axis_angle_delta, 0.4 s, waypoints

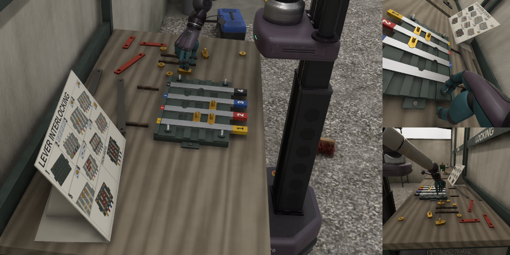R 400 -51 83, 0 -1 -100, 46 89 -1, 37, tips 15 21 125, 23 73 125, 6 72 125, -10 40 66, -22 39 60. Base. Camera 399 1513 951, -1 -80 -60, -100 -2 5

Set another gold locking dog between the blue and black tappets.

position: 0.9 -7.5 -1.9; rotation: 0.05 0.01 1.00 19.9; gripper: 3.7; thumb: 0.0 0.0 0.0; middle: 0.1 0.1 0.0; ring: 0.0 0.0 0.0; little: 0.0 0.0 0.0
base: -0.1 0.1 0.5
